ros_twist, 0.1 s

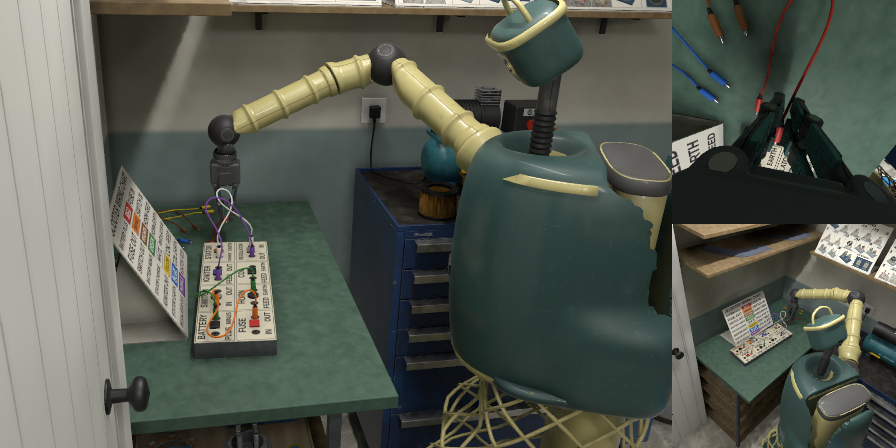R 829 -331 95, 0 0 -100, -95 -31 0, 11. Base. Camera 211 1372 813, 16 -91 -38, -98 -19 4

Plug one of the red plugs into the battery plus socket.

twist: {linear: {x: -0.046, y: -0.047, z: 0.201}, angular: {x: -0.12, y: -0.10, z: 0.01}}
gripper: {position: 0.007}
cmd_vel: {linear: {x: 0.000, y: 0.000}, angular: {z: 0.00}}
